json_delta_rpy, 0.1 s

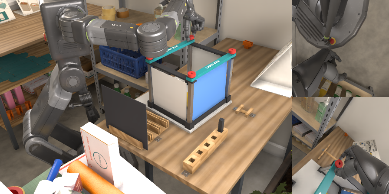R 523 -176 1070, 0 -2 -100, 83 56 -1, 20, tips 15 22 124, 15 71 125, 6 44 73, -10 40 63, -22 39 57. L 56 309 388, 14 72 -68, -8 69 72, 27, tips 15 -17 124, 15 -76 126, 7 -44 74, -10 -40 66, -21 -39 59. Base. Camera -69 -1364 1629, 24 79 -56, 95 -32 -5

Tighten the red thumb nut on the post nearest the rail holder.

{"right": {"position": {"x": 0.4, "y": 0.6, "z": -0.2}, "rotation": {"roll": -0.1, "pitch": -0.1, "yaw": 10.0}}}
